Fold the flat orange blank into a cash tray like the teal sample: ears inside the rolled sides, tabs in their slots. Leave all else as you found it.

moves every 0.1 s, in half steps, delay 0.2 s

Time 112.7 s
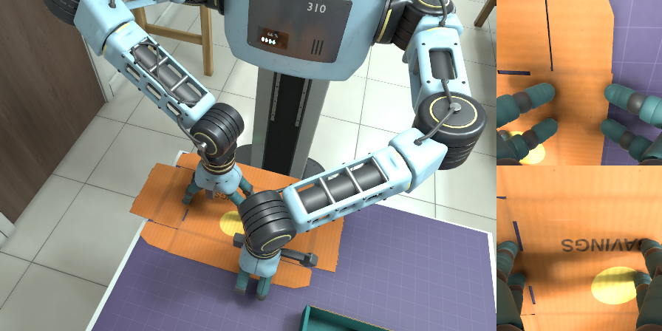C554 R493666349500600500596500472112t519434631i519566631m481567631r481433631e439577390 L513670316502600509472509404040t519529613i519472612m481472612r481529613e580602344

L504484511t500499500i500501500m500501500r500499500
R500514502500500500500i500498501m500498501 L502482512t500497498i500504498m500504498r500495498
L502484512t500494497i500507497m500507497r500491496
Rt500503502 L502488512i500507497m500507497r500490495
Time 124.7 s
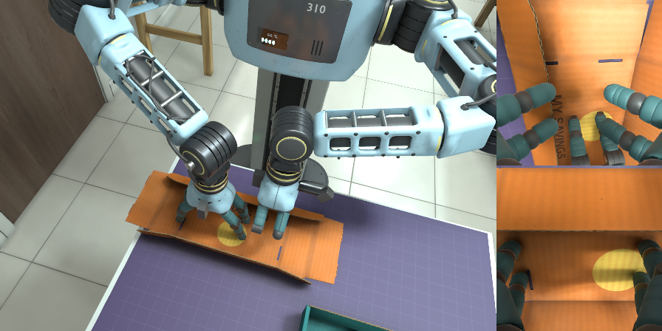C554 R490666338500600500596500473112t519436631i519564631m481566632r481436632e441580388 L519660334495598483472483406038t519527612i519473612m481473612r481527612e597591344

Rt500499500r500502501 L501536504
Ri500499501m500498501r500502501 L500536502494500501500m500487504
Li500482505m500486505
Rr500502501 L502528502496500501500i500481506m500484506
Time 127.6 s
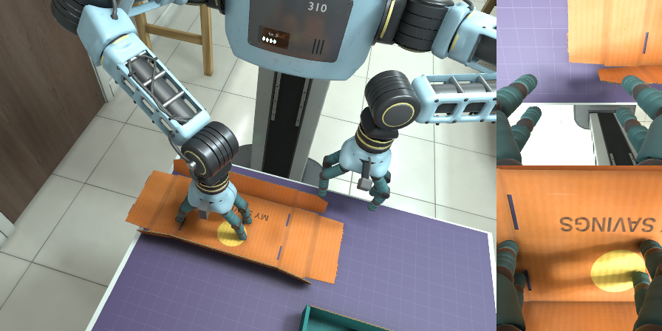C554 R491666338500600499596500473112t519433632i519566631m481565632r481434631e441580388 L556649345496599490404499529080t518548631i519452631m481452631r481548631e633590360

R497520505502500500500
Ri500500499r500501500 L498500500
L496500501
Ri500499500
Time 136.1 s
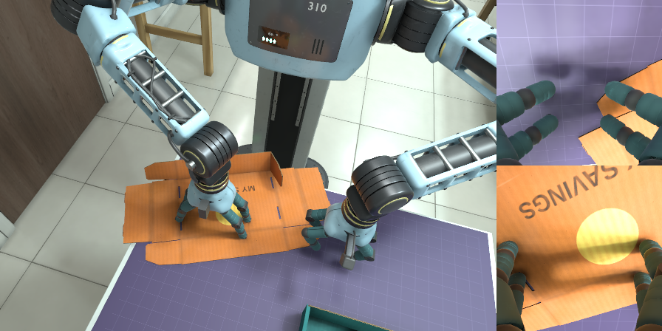C554 R490666339500600500597500474112t519434631i519565631m481567631r481434631e441580388 L548666325490599503405489529039t519528615i519473616m481473616r481527616e623597352

L500502500t500498496i500504495m500504495r500496495
Rm500491503 Lt500505499i500492499m500491499r500509499
Lt500504500i500493500m500492500r500507500
Rm500491503
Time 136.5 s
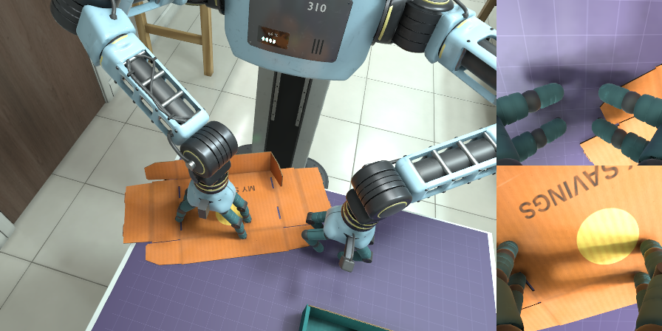C554 R490666339500600500597500474112t519434631i519566631m481567631r481434631e441580388 L549667325489599503405489529027t519523611i519480611m481480611r481520611e623597352

hold
L498490500500496500500r500502501
Ri500501499 L496466501502486500500
L490438502504468497500
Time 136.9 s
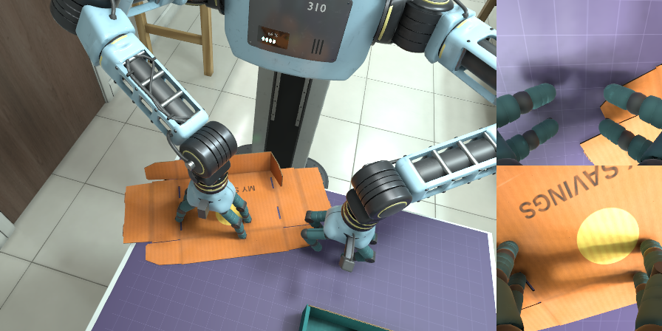C554 R490666339500600500597500474112t519434631i519567631m481566631r481434631e441580388 L549667325489599503405489529039t519527612i519473612m481473612r481527612e623597352

L478416504507440496500
R500516500500502498500 L465414507511416494500e469458488
R498510500498502492500 L451432512512398491500
R496504503495498485500 L444456514514390491500
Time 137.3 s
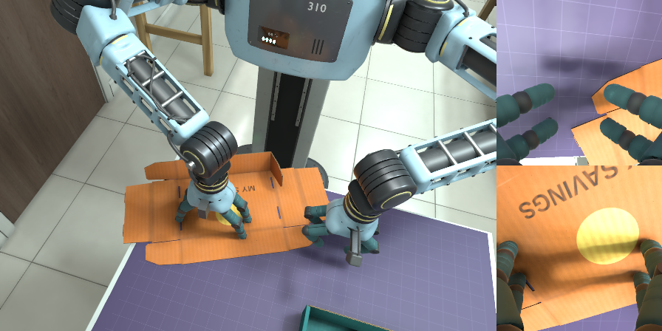C554 R490666339500600500597500474112t519434631i519566631m481566631r481434631e441580388 L547659325490599503402489514039t519527612i519472612m481473612r481527612e623594352

R497498507494492479500 L438480517514388489500
R497496513495482475500t500505502i500500501r500507503 L436492517512388489500
R498496519495470476500m500500501 L434500518512388487500
R499498523498462482500i500499500m500506498 L434504518510386488500e429484482
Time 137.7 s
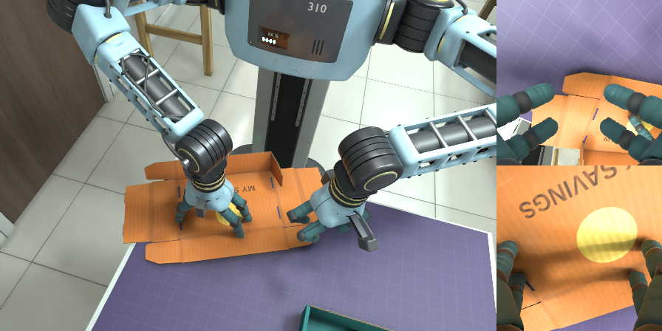C554 R490665339506600498597494476112t519434631i519567631m481559633r481434631e436581391 L538650327492600506414496449039t519527612i519472612m481473612r481527612e613588348

R501498524498456488500m500507498 L436508517509386486500
R500498529500454498500e489502508 L438510517507390486500
R495498536499456506500t499501500m500503499e495490507 L444512516508402488500
R488498541499464516500t499499499r500503501 L452510514506416491500
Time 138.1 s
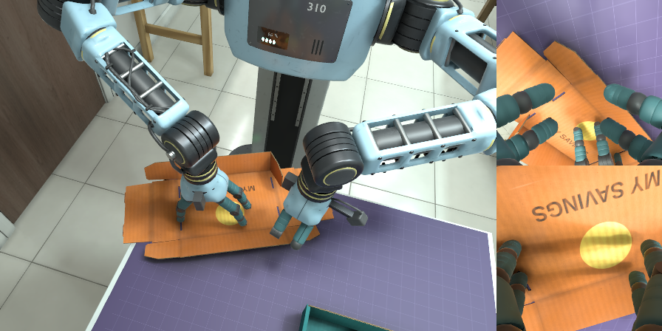C554 R490664342513599499599487493112t519437632i519566631m481563632r481436632e433582393 L529650330496600507455505411039t519527612i519472612m481473612r481527612e604586346

R482504542498478521500t499497499m500501499r500501500 L466508511505436493500
R483510534498490521500t500497499r500497499 L477504509501456494500
R488516521t500497499r500495498 L489504506499476496500
R494518511t501498499 L495502503
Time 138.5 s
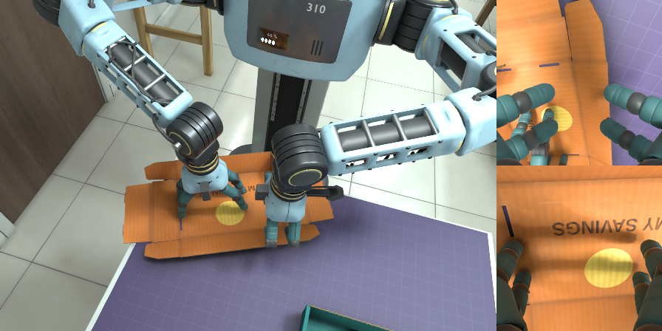C554 R488664348504600501599496514112t518436632i519566631m481566631r481439633e432579395 L520652332498599510508510401039t519527612i519472612m481473612r481527612e594585345

R499520504498500502500
R500518502r500498499
R500518502
R498520502
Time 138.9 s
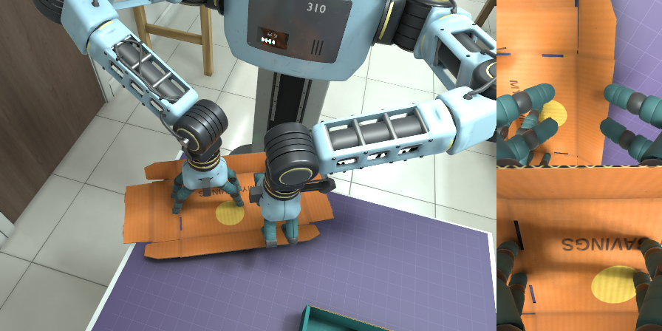C554 R486666350500600500599500515112t519434631i519566631m481566631r481435632e433579394 L519653332499600510515510402039t519527612i519472612m481473612r481527612e593585344

Rt500501501i500499501
Rr500499500
hold
L500500500
hold
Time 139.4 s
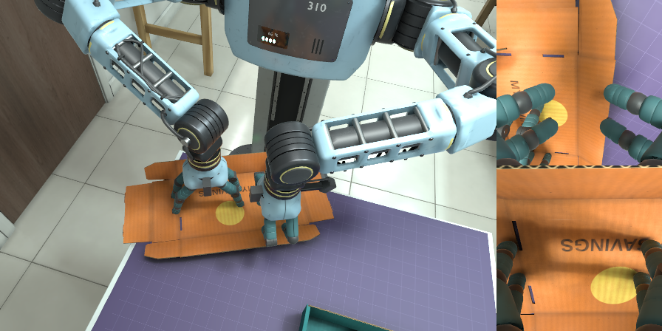C554 R487666350500600499599500515112t519433631i519567631m481566631r481434631e433579394 L519653332498600509515510402039t519527612i519472612m481473612r481527612e593585344

Rt500502501m500500501 L500500498
L503502483
Ri500498501 L504506462
L505540456
L505580464
Rt500502501 L502600489
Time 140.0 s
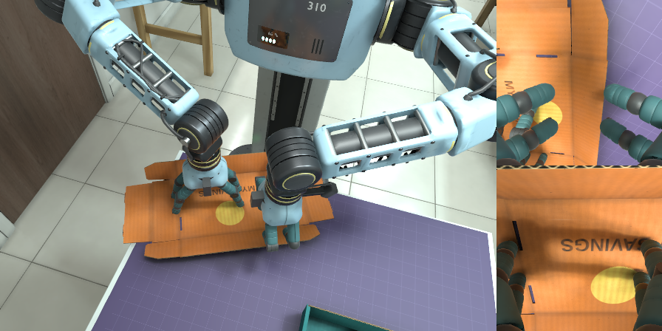C554 R487666350500600499599500515112t519433631i519567631m481566631r481434631e433579394 L519653329498600510515510402039t519527612i519472612m481473612r481527612e593586344

L499592513
Rm500499500 L495558534
Rt500503501 L495524544
L494492542
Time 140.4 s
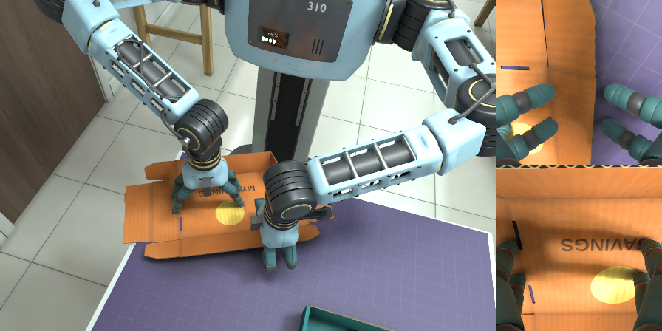C554 R487666350500600499599500515112t519433631i519567631m481566631r481434631e433579394 L520668327499600510515510402039t519527612i519472612m481473612r481527612e591592343

Rm500499500 L494474532
Ri500497501r500499499 L494466528
Rm500499500 L494468528
L495472534
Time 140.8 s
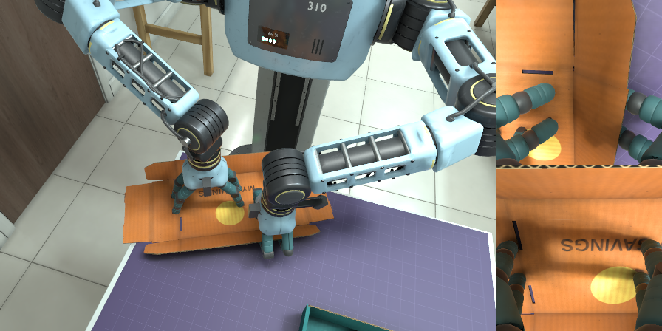C554 R487666350500600499599500515112t519433631i519567631m481566631r481434631e433579394 L519667334498600509515509402039t519528612i519472612m481473612r481528612e591592343

Rt500503501 L495476536
L494478542
Rr500499500 L493480544502500500500e496482503
Rt500504501 L492490549506500501500r500499499
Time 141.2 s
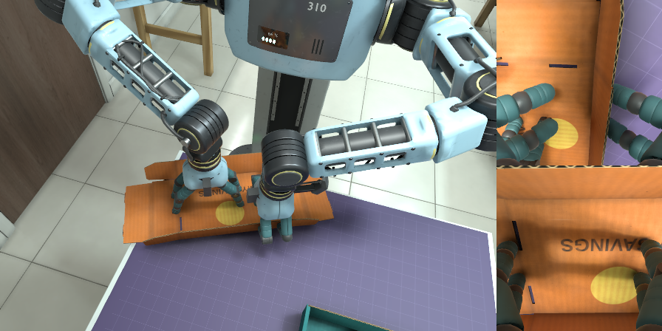C554 R487666350500600500599500515112t519433631i519567631m481566631r481434631e433579394 L518663339498600509515509402039t519528612i519472612m481473612r481528613e592590344

L493502553511500502500
Rm500499501 L494516550517500503500
Rr500499500 L495522544519500502500
L494526532517500503500
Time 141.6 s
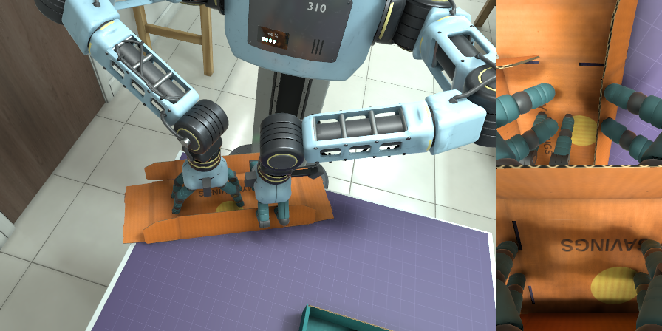C554 R487666350500600500599500515112t519434630i519567631m481566631r481434631e433579394 L517661347498599512515513402039t519528612i519472612m481473612r481528612e592588344

Ri500496502 L495524524513500501500
L496522519
L496524519
Rt500504502
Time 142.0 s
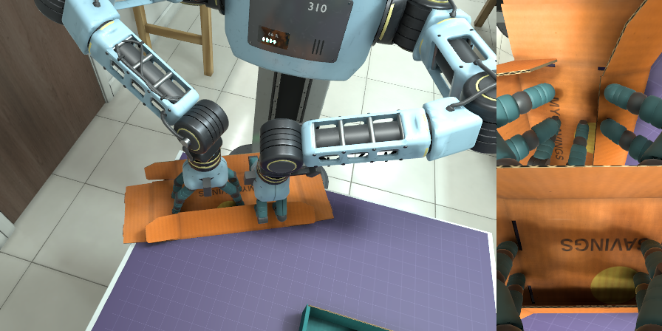C554 R487666350500600500599500515112t519434630i519566631m481566631r481434631e433579394 L516663350497598520515520403039t519528612i519472612m481473612r481528612e592590344

hold
Rr500500501 Lt500501501
Rt500503501i500495501m500496501r500503501 L496520519r500501501
Rt500506502i500491503m500491503r500509503 L497514515
Rt500505502i500493503m500493503r500508503 L498508511
Rt500504501i500493502m500494502r500507502 L500500498502500500500t500501501r500501501
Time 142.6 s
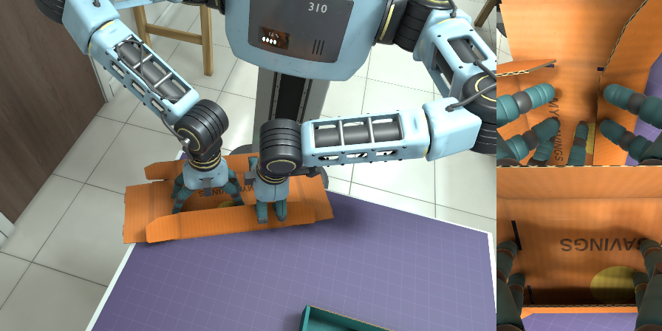C554 R487666350500600500599500515112t519433631i519566631m481566631r481433631e432579394 L516664350497598519515519403039t519527611i519472612m481473612r481527611e591590343

Ri500495502m500496502r500505502 L501494484496500499500
R498508502t500503501i500496501m500497501r500504501 L503492465485500499500
R498496502i500497501m500497501r500503501 L507492445477500499500
R501486496t500502501i500497501m500498501r500502501 L509506433473500497500
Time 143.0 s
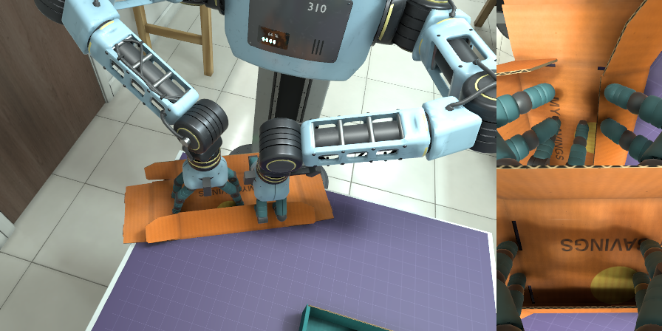C554 R487666350500600499599500515112t519434630i519566631m481566631r481434631e432579394 L516663350497598519514519403039t519528612i519472612m481473612r481528612e591590344

R501478487t500501501i500498501 L510524429471500496500
R503480487 L509526447477500497500
R502486491t500498499i500502499m500502499r500498499 L506518470t500499499
Rt500499499m500502499
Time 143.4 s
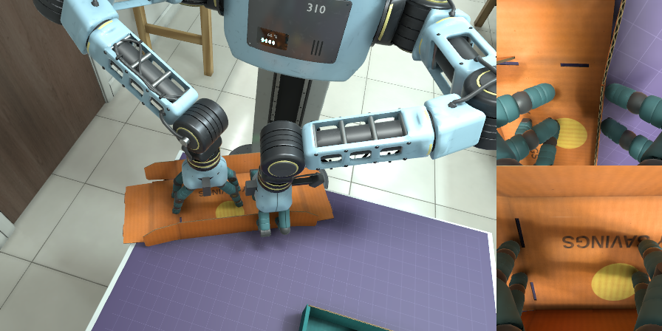C554 R486664349500600500599500515112t519435631i519564632m481564632r481436632e433579394 L518664338499600504515504401040t519528613i519472612m481473612r481528612e591588344

Rt500499500 L502502498t500498498i500502498m500502498r500498498
Ri500501500 Lt500497498i500503498m500503498
Lt500497498i500503498m500503498r500497498
Lt500497499i500503499m500504499r500497498
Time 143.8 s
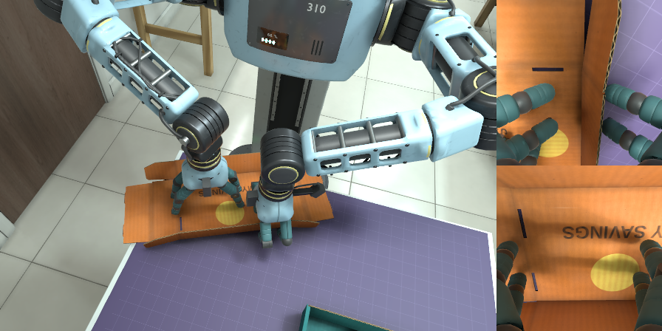C554 R487663348500600500599500515112t519434631i519566631m481566631r481434631e433578394 L518666335500600500515500401038t519527611i519473612m481473611r481528612e591588344

Lt500497499i500503499r500497498
Lt500496499i500504499m500504499r500497499
Lt500495499i500506499m500506499r500495499
Lt500495500r500495500
Lt500495500i500505500m500505500r500495500
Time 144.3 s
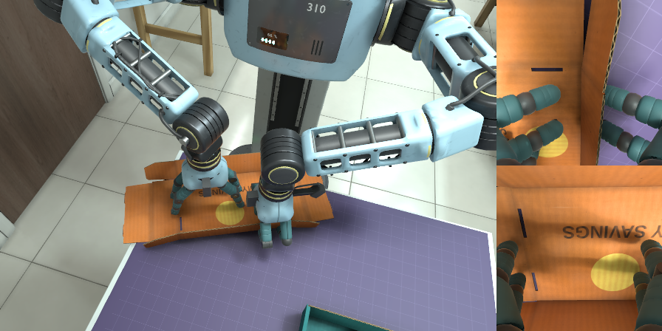C554 R487663348500600500599500515112t519434631i519567631m481566631r481434631e433578394 L518666335500600500515500401027t519521609i519478609m481478609r481523609e591588344

Lt500495500i500505500m500505500r500495500
Lt500495500i500505500m500505500r500495500
Lt500495500i500505500m500505500r500495500
Lt500495500i500505500m500505500r500495500
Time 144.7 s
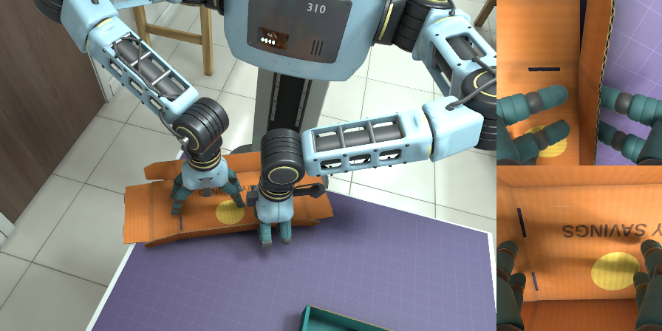C554 R487663348500600500599500515112t519434631i519567631m481566631r481434631e433578394 L518666335500600500515500401013t519514609i519485609m481485609r481516609e591588344

Lt500495500i500505500m500505500r500495500
Lt500495500i500505500m500505500r500495500
Lt500495500i500505500m500505500r500495500
Lt500496500i500505500m500505500r500495500
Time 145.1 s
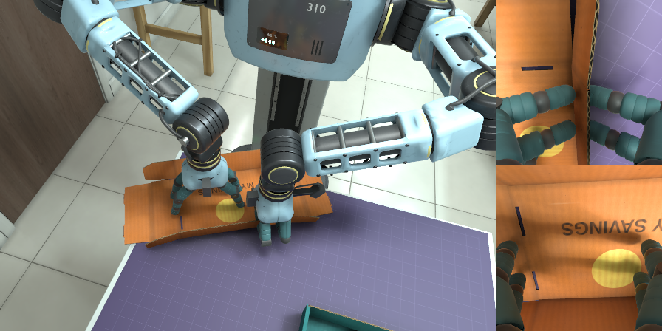C554 R487663348500600500599500515112t519434631i519567631m481566631r481434631e433578394 L518666335500600500515500401003t519509609i519490609m481490609r481511609e591588344

Lt500499499i500502499m500501499r500499499
Lt500495495i500508493m500507494r500492494
Lt500491491i500514486m500513487r500486487
Lt500489490i500516484m500515485r500484485
Li500515487m500514488r500486487
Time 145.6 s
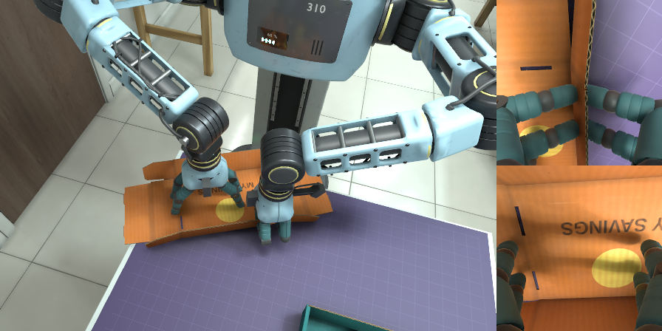C554 R487663348500600500599500515112t519434631i519567631m481566631r481434631e433578394 L518666335500600500515500401000t519506609i519492609m481494609r481508609e591588344

Lt500490492
hold
hold
L503500504
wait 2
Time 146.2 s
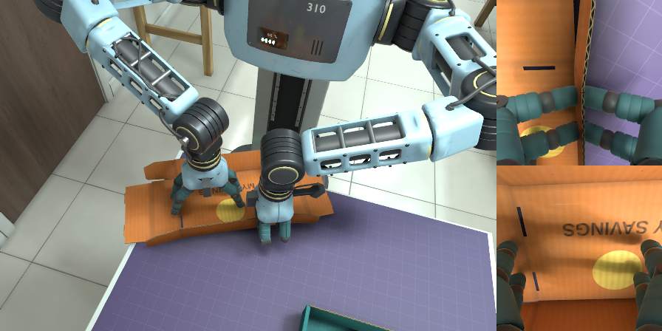C554 R487663348500600500599500515112t519434631i519567631m481566631r481434631e433578394 L518666335500600500515500401000t519505607i519494607m481495607r481507607e591588344

hold
R506500501500502500500 L504498497500502500500
R510500498500506500500 L508498490500506500500
R519500494500512500500e520496486 L512498479500512500500
R527498490500518500500 L516500470500518500500
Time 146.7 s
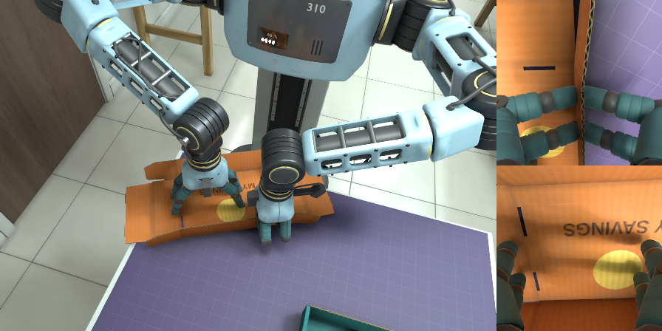C554 R487663348500600500599500515112t519434631i519567631m481566631r481434631e433578394 L519666335500600500514500401000t519505607i519494607m481495607r481507607e591588344

R536498486500522500500 L521500461500524500500
R542498485500526500500 L525500454500528500500
R548500484500528500500 L526498450498532500500
R550500484500530500500 L526498448498532500500
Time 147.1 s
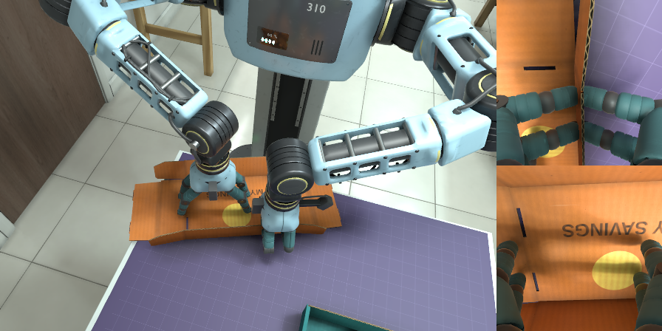C554 R491663346500600500600500505112t519434631i519567631m481566631r481434631e437578391 L521666330500600500504500400000t519505607i519494607m481495607r481507607e593589344

R550500484500530500500 L524498450498532500500
R549498482500530500500 L523498452498532500500
R546498484498526498500e543500479 L520500457498530500500
R540498486498524498500 L519500463500526498500
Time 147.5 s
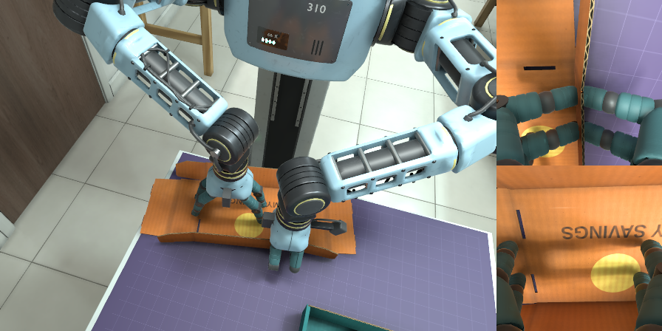C554 R499663343499600501599501488112t519434631i519567631m481566631r481434631e443578387 L525666321499600500486500401000t519505607i519494607m481495607r481507607e596590344

R531500492498518498500 L515500472500520498500
R521498494500514500500 L510498481500514500500t500493494i500511491m500511491r500489491
R514500497 L504498491498508500500t500498498i500504497m500504497r500496497
Lt500501500i500499500m500499500r500501500
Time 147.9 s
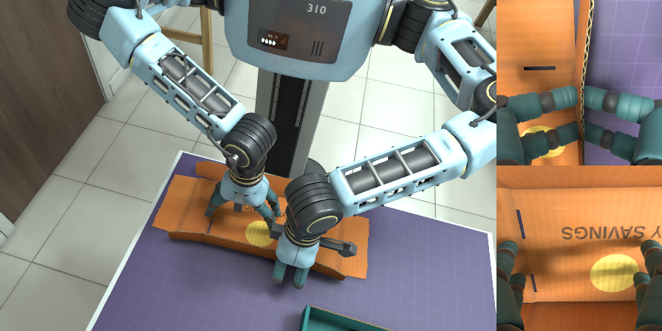C554 R506663340500600500597500474112t519434631i519567631m481566631r481434631e450578384 L528666315500600500471500404000t519505607i519493607m481495607r481507607e597592344

Lt500503500i500497500m500497500r500503500
Lt500505500i500495500m500495500r500505500
Lt500512500i500487500m500486500r500513500
Lt500512501m500487501
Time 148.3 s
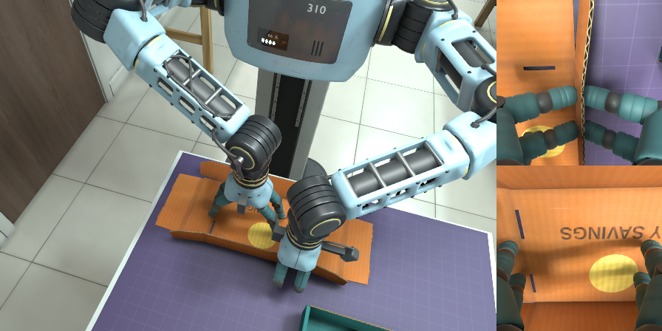C554 R507663340500600500596501472112t519434631i519567631m481566631r481434631e451579383 L529666314500600500469500405001t519508608i519491608m481492608r481509608e597592344

Lt500508501i500492501m500491501r500507501
Li500497501
hold
L500496502t500504501i500496501m500496501r500504501
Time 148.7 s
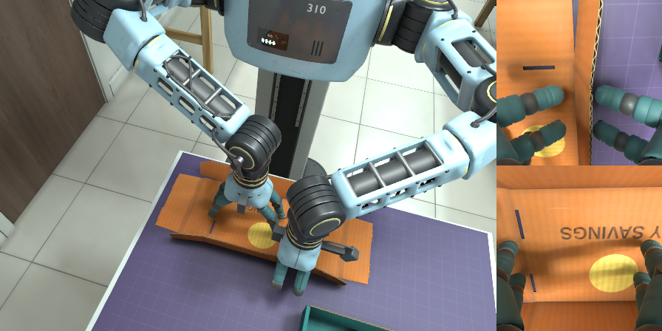C554 R507663340500600500596500473112t519434631i519567631m481566631r481434631e451579383 L529666314500600500469499405024t519520609i519480608m481480608r481520608e597592344

R498506502 L502476502500502500500
R498512502 L506452499500508500500t500505501i500496501m500495501r500505501e505476503
R500516502 L519422494502528500500t500507505i500493505m500493505r500507505
R500518502 L534406487504552499500t500503502i500497502m500497502r500503502
R500518502 L553418479506580499500t500510507i500489508m500489508r500511508
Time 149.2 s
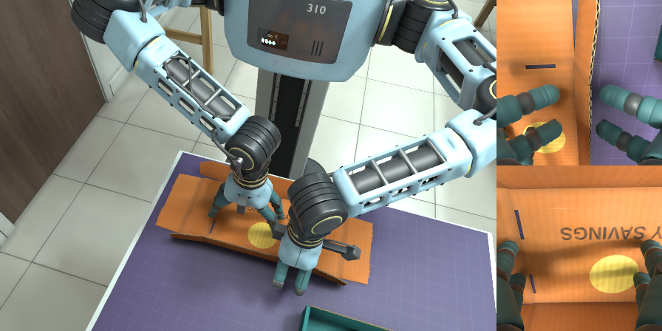C554 R507664340500600501596500473112t519434631i519567631m481566631r481434631e451579383 L529662314500600500467499406033t519525610i519476610m481475610r481525610e598589344

R500518502 L566442474508598500500
R498518502 L575470470508610500500t500511511i500488512m500488512r500512512
R498520502i500499500 L577486468509614502500t500505506i500493507m500493507r500507507
L577496466509614502500t500505511i500492512m500492512r500508512
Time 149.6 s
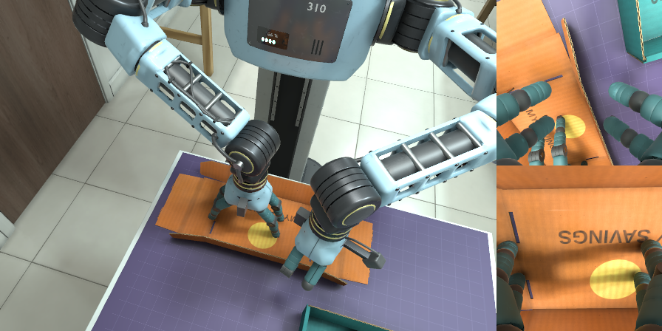C554 R507666340500600500596500473112t519433631i519567631m481567631r481433631e452580382 L538649311500600503430502428054t519535618i519465618m481465618r481535618e605586346

Rt500502500r500501501 L575500468509612504500t500505507i500494508r500505508
Rm500499500 L569502469509604504500t500507506i500494506m500494506r500506506
Ri500498501 L560502473507592505500t500506502i500496502m500496502r500504502
R498518502t500503501m500499501r500502501 L547502480505570503500e513504503
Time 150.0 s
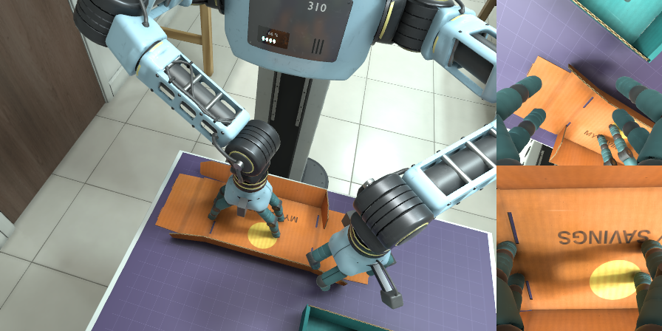C554 R507666340500600500596500473112t519432631i519567630m481567631r481433630e451581382 L549648306501600507403503477070t519543629i519456629m481456629r481544629e610588347

L534502487505552503500e509498504
Rt500503502r500503501 L519500492502530502500i500499500m500499500r500501500
hold
Rt500504502i500498502m500498501
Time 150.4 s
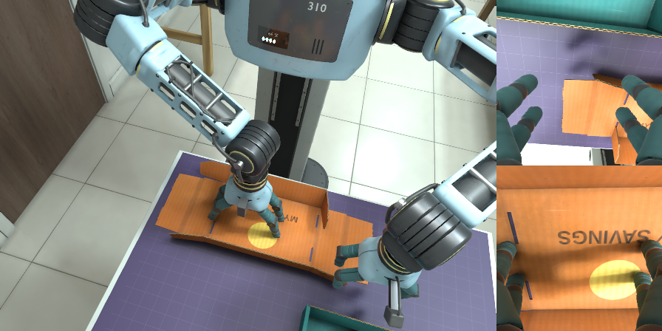C554 R507666340500600500596500473112t519433630i519567630m481567631r481433631e451581382 L558649303502599510402500521079t519548631i519453631m481453631r481547631e613589348

hold
Ri500497502r500503502
hold
hold
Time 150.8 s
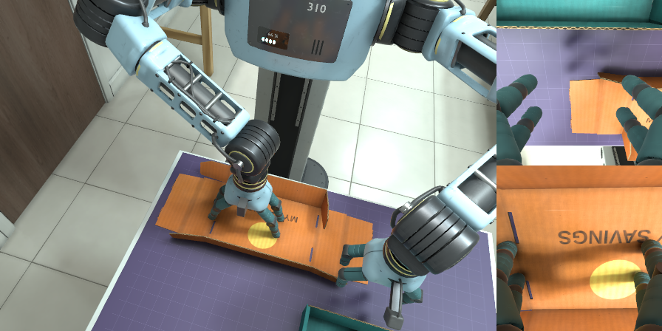C554 R507666340500600500596500473112t519433631i519567631m481567631r481433631e451581383 L559649302502599510404499528080t519548631i519452631m481452631r481548631e613589348

Rt500504502
Rr500504501 L498500498
Ri500496501
Rt500505501
Rm500497500
Ri500496501
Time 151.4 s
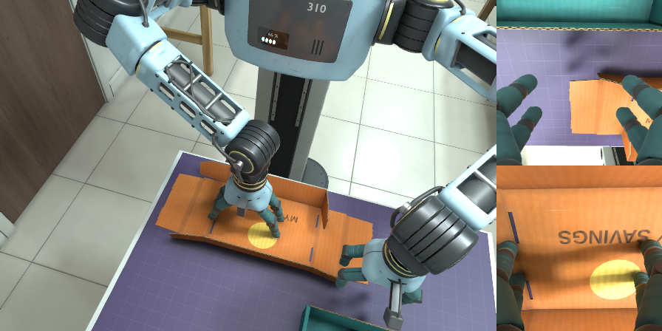C554 R507666340500600500596500473112t519433631i519567631m481567631r481433631e451581383 L559649302502599510404499528080t519548631i519452631m481452631r481548631e613589348

Rm500497501r500504502
hold
Ri500495502r500505502 L500512500502500500500
Rt500505503 L500532502504500499500
L500554502
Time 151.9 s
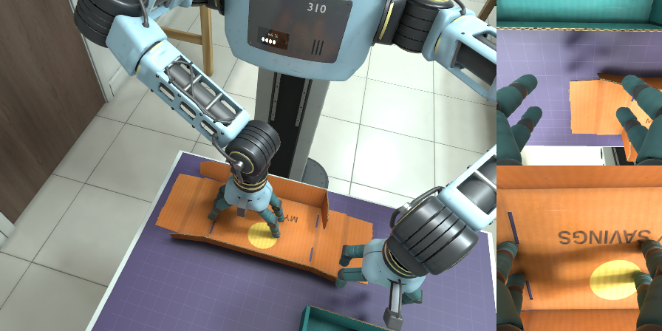C554 R507666340500600500596500473112t519433630i519567630m481567630r481433631e451581383 L559649302502599510404499528080t519548631i519452631m481452631r481548631e613589348

Rm500496502 L501564504506498499500
Rr500505502 L504564507
Ri500495502 L507556515
L513540534
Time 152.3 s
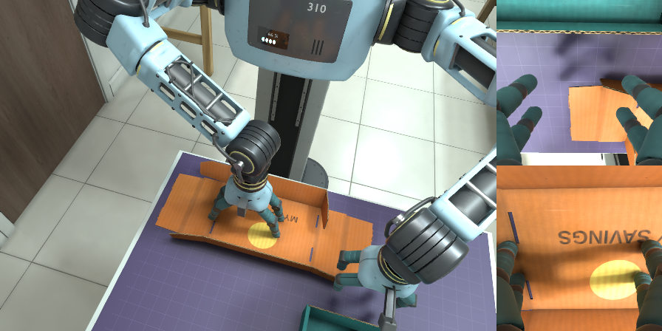C554 R507666340500600500596500473112t519433631i519567631m481567631r481433631e452581382 L559655302503599512404499527080t519548631i519452631m481452631r481548631e612592348

Ri500494502 L520524559
Rt499506502r500506502 L522510577
Rt499506501 L513502583498500500500
Rm500496502 L504500569
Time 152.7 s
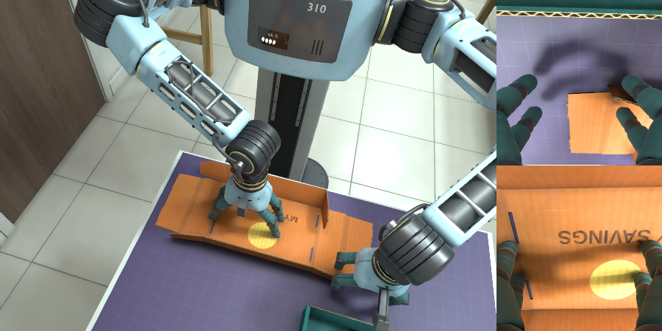C554 R507666340500600500596500473112t519433631i519567631m481567631r481433631e452581382 L561663308503599513404499527080t519548631i519452631m481452631r481548631e619595350

L499500543
Rt500506502i500494503m500495502 L498500519500500500500
hold
L500500500
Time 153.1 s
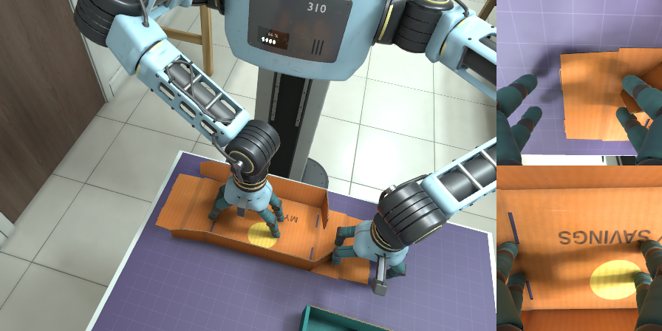C554 R507666340500600500596500472112t518434631i519567630m481567631r481434631e451581383 L562663319503599512404499527080t519548631i519452631m481452631r481548631e624595353

L500500500t500499500
L496500503
Ri500493503m500495502 L486500521496500501500
Rt500506503 L469500539492500502500t500500501
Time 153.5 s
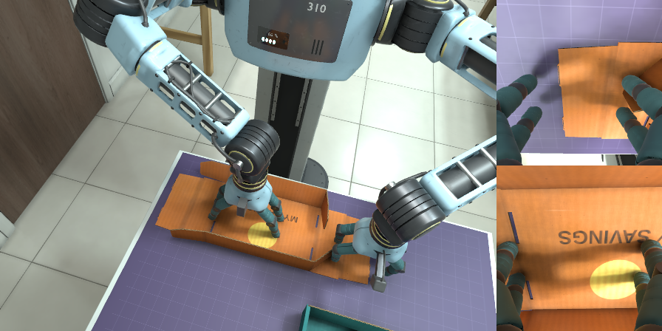C554 R507666340500600500596500473112t518434631i519567631m481567631r481434631e451581383 L562663319503599512404499527080t519548631i519452631m481452631r481548631e624595353

L453500549488500502500
Ri500493502 L440498543487500505500e484492491
Rm500495502r500507503 L432498526487500505500t500501500e466488483
Ri500493502 L428498509487502505500
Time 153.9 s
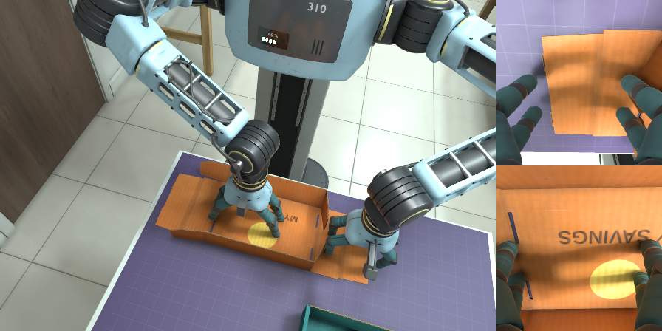C554 R507666340500600500596500473112t518434631i519567631m481566631r481433631e451581383 L559663324502600508404500527079t519547632i519452631m481452631r481548631e624594353

L433496491
L441494480t500501499
Rm500494501r500507502 L454494475
L468496476
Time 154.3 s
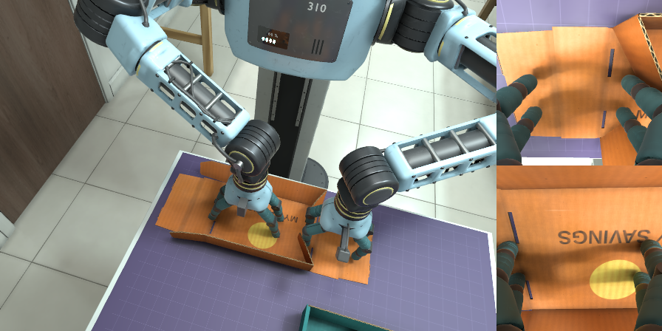C554 R507666340500600500596500473112t518434631i519566631m481566631r481433631e452581382 L548663326500600501404500527080t519548632i519452631m481452631r481548631e618593350

Rt501506502 L482498483
L496500489
Rm500494503 L507500496
Ri500492503 L518500498t500499500
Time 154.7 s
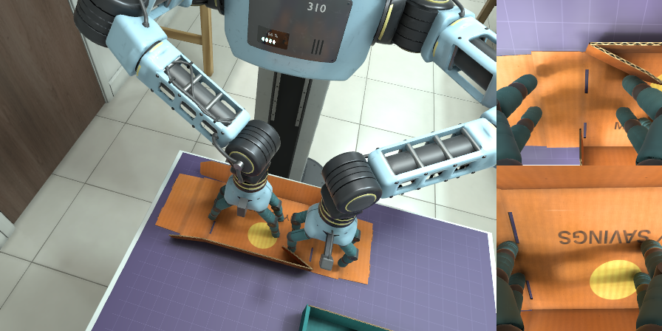C554 R507666340500600500596500473112t519434631i519567631m481566630r481434631e452581382 L541662322500600501404500527080t519549631i519452631m481452631r481548631e612593347

Rt500506502 L535504499
Rr500507503 L548508496
L558512492
L561512487
